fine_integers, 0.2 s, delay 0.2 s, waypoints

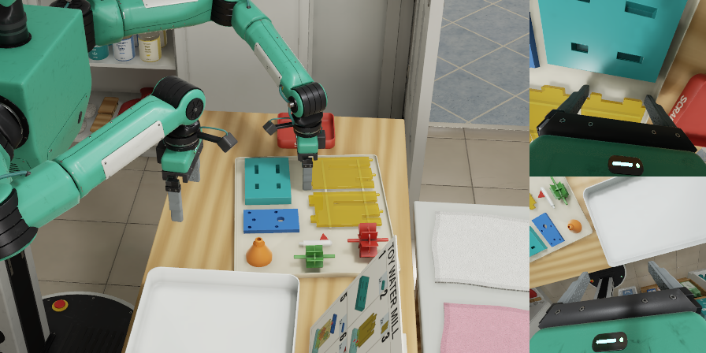R 495 -265 1159, 0 0 -100, 0 -100 0, 110. L 646 224 871, -1 1 -100, -22 97 1, 104. Base. Camera 902 -1495 2187, -16 78 -61, 98 20 -1
49477,-26540,115856,-31404,1,34,11000,64592,22413,87102,3544,-31167,-92,10400,0,0,0

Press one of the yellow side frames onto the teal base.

49512,-26637,115819,-31406,3,20,11000,64614,22389,87017,3406,-31203,-80,6400,54,-89,0
